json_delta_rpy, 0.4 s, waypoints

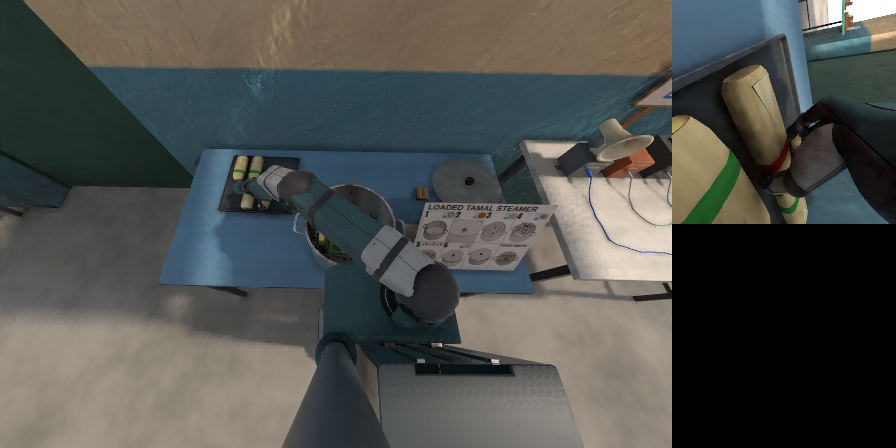R 566 566 23, 59 -3 -81, 5 100 0, 27, tips 15 17 124, 15 74 125, 6 44 70. Base. Head 0 66. Camera 0 174 889, 41 0 -91, 0 -100 0

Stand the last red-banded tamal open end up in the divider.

{"arm": {"position": {"x": -7.5, "y": 0.2, "z": 26.6}, "rotation": {"roll": 0.0, "pitch": 0.6, "yaw": 0.1}, "grip": 0.12, "thumb": {"thumb_x": 0.1, "thumb_y": 6.3, "thumb_z": -0.7}, "index": {"index_x": 0.7, "index_y": -6.4, "index_z": -0.8}, "middle": {"middle_x": 0.0, "middle_y": 0.0, "middle_z": -4.4}}, "base": {"forward": 0.1, "left": 0.0, "turn_left": 0.0}}
